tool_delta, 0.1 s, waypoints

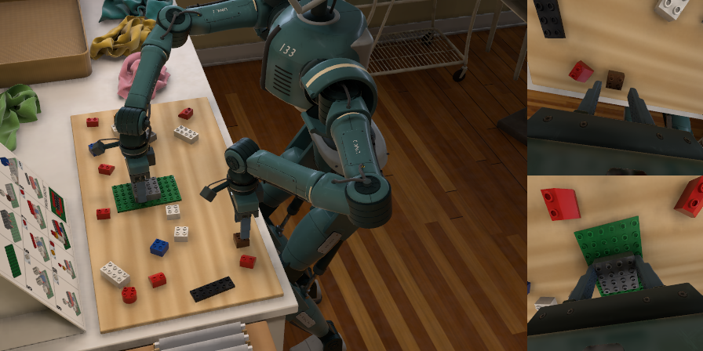R -278 1198 1322, 0 100 1, -31 -1 95, 63. L -19 1166 1166, 0 100 0, -26 0 96, 46. Base. Camera 2035, 2 66 75, 100 -3 0

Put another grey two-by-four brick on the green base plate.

R500500500500500500514 L502500501500500499500 B501500500
